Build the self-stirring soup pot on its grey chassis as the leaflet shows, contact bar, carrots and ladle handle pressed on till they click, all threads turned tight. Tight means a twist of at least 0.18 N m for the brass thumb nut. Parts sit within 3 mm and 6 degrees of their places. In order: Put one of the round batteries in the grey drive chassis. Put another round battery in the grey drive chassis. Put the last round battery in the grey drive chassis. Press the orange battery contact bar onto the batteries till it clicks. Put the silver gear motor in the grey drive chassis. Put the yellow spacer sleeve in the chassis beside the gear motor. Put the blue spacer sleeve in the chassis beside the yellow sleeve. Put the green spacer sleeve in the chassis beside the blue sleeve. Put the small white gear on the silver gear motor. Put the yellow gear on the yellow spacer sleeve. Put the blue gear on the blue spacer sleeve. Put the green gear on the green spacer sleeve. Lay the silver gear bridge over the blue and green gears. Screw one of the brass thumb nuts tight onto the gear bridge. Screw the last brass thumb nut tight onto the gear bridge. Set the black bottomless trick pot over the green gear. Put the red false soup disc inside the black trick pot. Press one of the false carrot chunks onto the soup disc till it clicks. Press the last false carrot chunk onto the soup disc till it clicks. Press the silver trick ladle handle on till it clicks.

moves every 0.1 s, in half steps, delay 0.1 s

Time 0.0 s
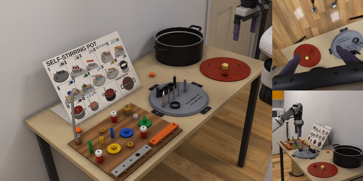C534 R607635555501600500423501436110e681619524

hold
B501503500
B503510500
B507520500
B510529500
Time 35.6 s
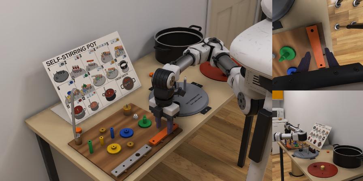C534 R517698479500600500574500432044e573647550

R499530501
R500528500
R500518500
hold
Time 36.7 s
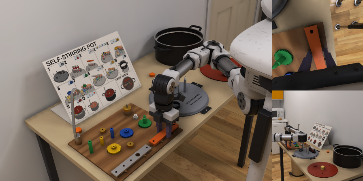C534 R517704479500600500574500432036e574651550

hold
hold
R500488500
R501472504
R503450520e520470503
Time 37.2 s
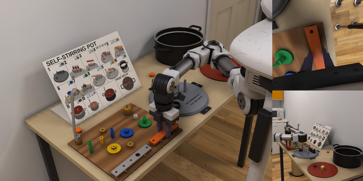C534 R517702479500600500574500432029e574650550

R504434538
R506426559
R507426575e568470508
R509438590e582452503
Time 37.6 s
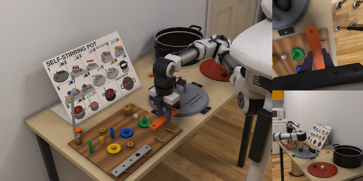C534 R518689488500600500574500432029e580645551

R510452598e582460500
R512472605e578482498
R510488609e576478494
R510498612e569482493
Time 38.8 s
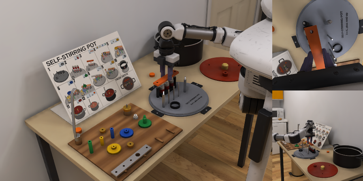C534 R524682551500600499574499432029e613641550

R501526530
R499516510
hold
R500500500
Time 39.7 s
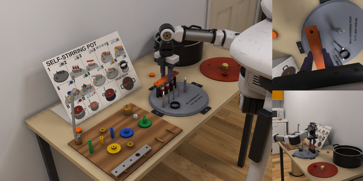C534 R525688559500600500574500432029e614644550

R500514500
R500514500
R500512500
hold
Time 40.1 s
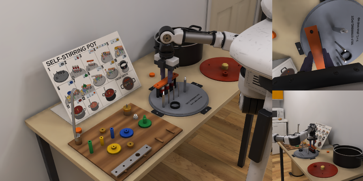C534 R525691559500600500574500432029e614646551

R500502500
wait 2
R500508500
R500514500
R500518500
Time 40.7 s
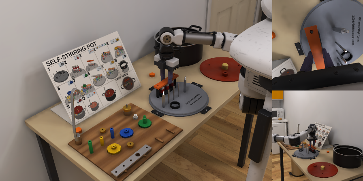C534 R525692559500600500574500432029e614647551

R500524500
R500524500
R500526500
hold
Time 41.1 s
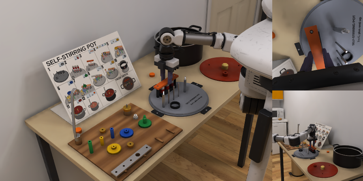C534 R525692559499600500574501432029e614647551

R500524500
R500516500
R500506500e504494499
R500500500
R500494500
hold
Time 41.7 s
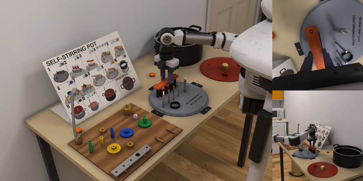C534 R525692559499600500574500432029e615646550

R500492500
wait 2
R500496500
R500500500500502500510
R500500500500502500509
R500500500499500499500
hold
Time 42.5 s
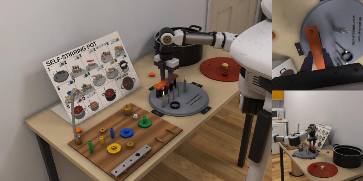C534 R525692559499600500574500432029e615646550

hold
hold
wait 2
R497490497500502500512
R491478492500504500500
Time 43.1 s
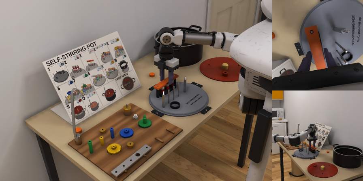C534 R525692559500600500574500432038e614646551

R473470476500512500500
R452470458500522500500
R435478441500530500500e436476507
R424488432500532500500e426476506
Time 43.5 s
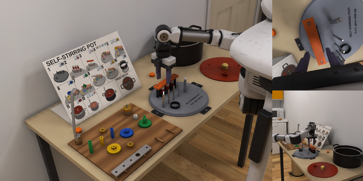C534 R519687554500600500567500426050e609643551

R419496428500534500500e418478503
R418500427500534500500e414482499
R418500427500534500500e412484495
R419500428500534500500e411488490
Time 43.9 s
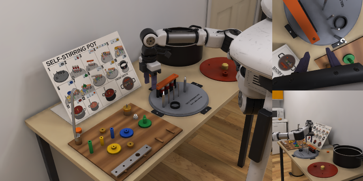C534 R503685540500600500548500412050e593639552

R421500429499534501500e412488486
R424502429499534501500
R433506439500530500500
R446512452500524500500
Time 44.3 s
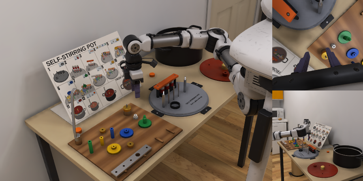C534 R487685525500600500525500403050e574636549

R467520470500516500500
R486524486
R496516496
hold
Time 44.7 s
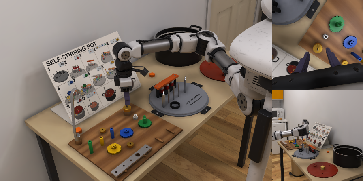C534 R480689518501600500513500401050e565638547

hold
R500500500500502500500
hold
hold
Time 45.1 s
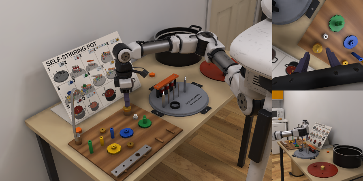C534 R479689518500600500512500401050e565638547

R499512501e504500501
R497526503e501506501
R497540503501500501500e500516503
R497548500e501524504
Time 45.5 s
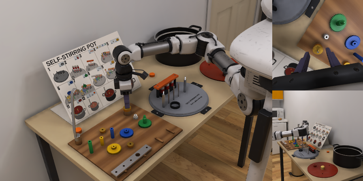C534 R479693518500600500512500401050e565638547

R499544499e500522503
R500534500e499516501
R500518500
hold
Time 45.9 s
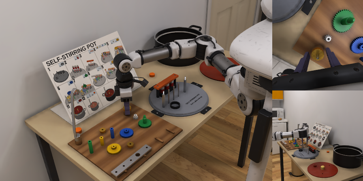C534 R479701518500600500512500401050e565643547

hold
R500498500500500500476
hold
hold
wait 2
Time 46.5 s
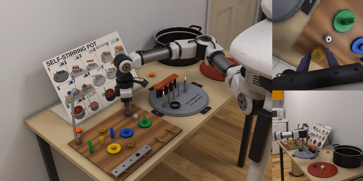C534 R479701518500600500512500401037e565643547

hold
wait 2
R500488500
R504474499
R523460497
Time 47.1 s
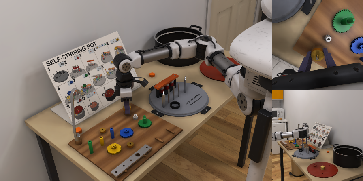C534 R479700518500600500512500401035e565643547

R545456494
R575466490e566478515
R596480486e586484518
R609490484e596494517
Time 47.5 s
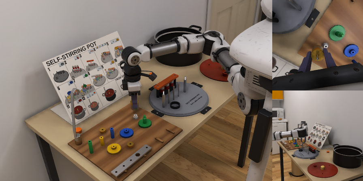C534 R490692516499600501512501401035e573639549

R613494483e600498513
R615494484e603500507
R613494483e606498501
R610494486e602502494
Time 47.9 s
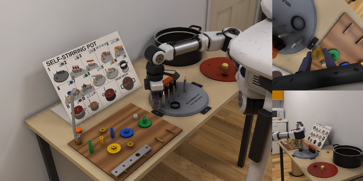C534 R513691513499600501512501401035e593638552

R603496493e603508490
R579500514e589512487
R552504538e575514487
R521510564499500499500e547514490
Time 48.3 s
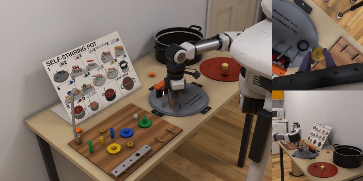C534 R532691514499600501512501401035e614639550

R502514575e525514494
R493516558
R494516531
R497512511
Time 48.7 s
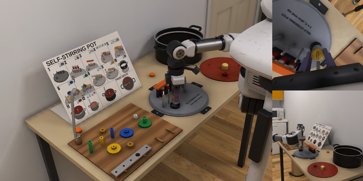C534 R532694526500600500512500401035e620642549

hold
hold
hold
R500504500
R500510500
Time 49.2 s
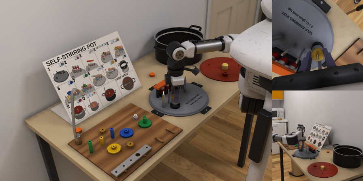C534 R532695527500600500512500401035e620643549

R500518500
R500520500
R500518500
R500514500
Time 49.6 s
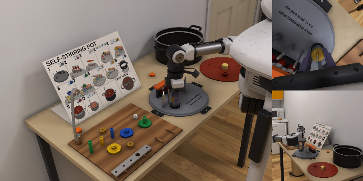C534 R532699527500600500512500401035e620645549

R500510500
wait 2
R500500500500500500510
R500500500500500500509
hold
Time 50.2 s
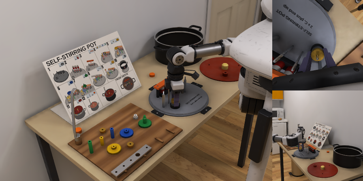C534 R532700527500600500512500401035e621646549

hold
hold
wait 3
R500486500
R500468500
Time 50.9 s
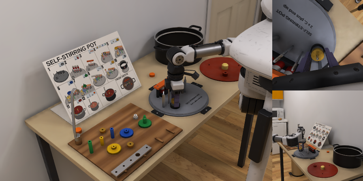C534 R532700527500600500512500401044e621646549

R500438500500504500500e500466497
R499416499500510500484e496454496
R489416492500516500500e483448497
R475434480500518500500e466452500
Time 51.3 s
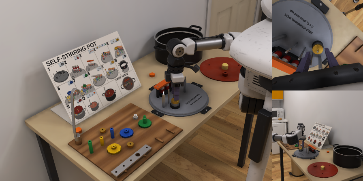C534 R532689527500600500509500400044e620640548

R448462462499522499500e436458507
R426486444499524499500e408466510
R411498434500526500500e388468507
R407500429500526500500e385470502
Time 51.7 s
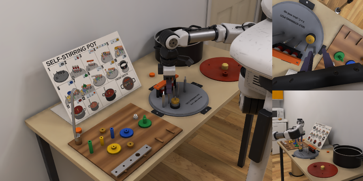C534 R523680520500600500494500400028e608631549

R407500429499526501500e381472492
R407500429499526501500e383478485
R407500429500526500500e384480478
R408500428500526500500e387480469
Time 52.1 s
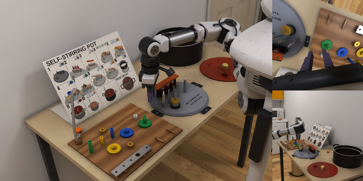C534 R504680505500600500475500403028e584625548

R407502429501526501500e391482462
R407502429500526503500e394488456
R407500429499526501500e394512456
R408502431499526501500e394530454
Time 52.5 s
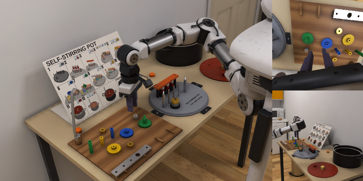C534 R485680491500600500458500409028e560622540

R409514432500526500500
R412526435501526501500
R422544442501526501500
R436558453501522501500e441526455
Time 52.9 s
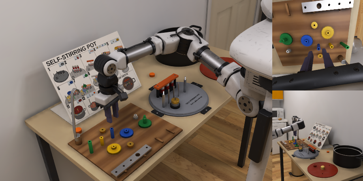C534 R466682476501600500441500419028e539627529

R459554470499514501500e463522472
R480538486499508501500
R494522497
hold
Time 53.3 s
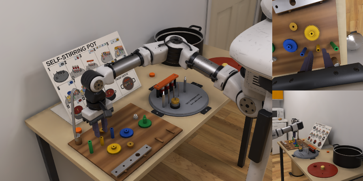C534 R457692469500600500432500426028e530632522

hold
hold
R499514501501500501500
R497528503
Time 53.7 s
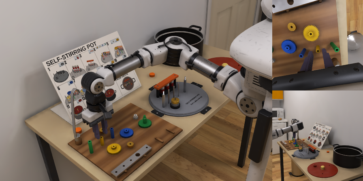C534 R457693469500600500432500427028e530632522

R499538501
R500534500
R500522500
hold
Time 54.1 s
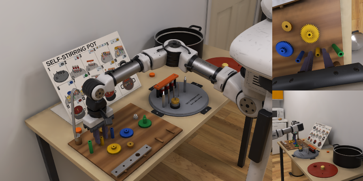C534 R456700469500600500432500427028e530636523

hold
R500500500500500500479
hold
hold
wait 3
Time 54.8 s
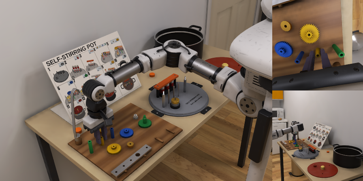C534 R456700469500600500432500427013e529636523

hold
hold
R500486500
R500468500e504480499
R504444504e507468499
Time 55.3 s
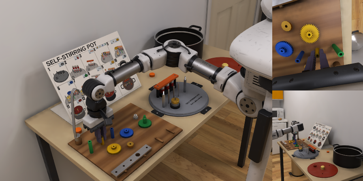C534 R456699469500600500432500427013e529636523

R511428511e517462506
R534432531e540462525
R557446551e561468544
R572456566e579474556
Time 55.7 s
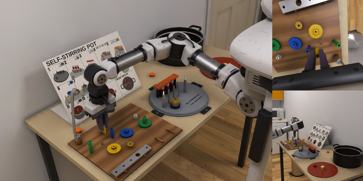C534 R461686474499600501432500427013e533629525

R579458573e588476556
R582460576e595480555
R585466576e596488551
R586474578e602490545
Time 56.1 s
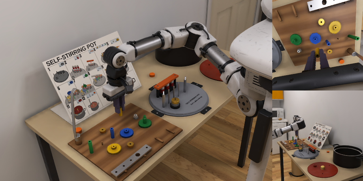C534 R477677488499600500432500427013e551624536

R586482580e606496541
R586488580e608502537
R586494580e608510531
R588498579e612512524
